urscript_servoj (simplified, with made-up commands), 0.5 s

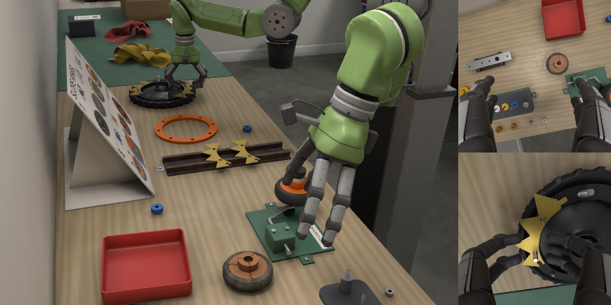R joints 38 -3 19 79 140 117 113, 382 -431 848, 0 -1 -100, 99 -17 0, 34, tips 18 -25 131, 18 25 131, -18 25 131, -18 -28 131. L joints 54 9 17 98 137 148 148, 399 527 1030, 32 -1 -95, -26 -96 -8, 126, tips 18 74 147, 18 -74 147, -18 -74 147, -18 74 147. Torso joints 840. Base. Camera 677 1061 1438, -25 -84 -48, -96 28 1
right: servoj([0.6565, -0.0521, 0.3366, 1.3811, 2.4484, 2.0464, 1.9691])
right: rq_move(186)
right: set_thumb([0.018, -0.025, 0.131])
right: set_index([0.018, 0.025, 0.131])
right: set_middle([-0.018, 0.025, 0.131])
right: set_ring([-0.018, -0.028, 0.131])
left: servoj([0.9509, 0.1651, 0.2963, 1.7113, 2.3860, 2.5819, 2.5811])
left: rq_move(0)
left: set_thumb([0.018, 0.074, 0.147])
left: set_index([0.018, -0.074, 0.147])
left: set_middle([-0.018, -0.074, 0.147])
left: set_ring([-0.018, 0.074, 0.147])
set_torso([0.840])
set_base([0.000, 0.000, 0.0000])

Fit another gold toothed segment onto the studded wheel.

right: servoj([0.5610, -0.2237, 0.4995, 1.5263, 2.3234, 2.2546, 1.5319])
right: rq_move(188)
right: set_thumb([0.018, -0.024, 0.131])
right: set_index([0.018, 0.026, 0.131])
right: set_middle([-0.018, 0.024, 0.131])
right: set_ring([-0.018, -0.025, 0.131])
set_base([0.000, 0.000, -0.0001])
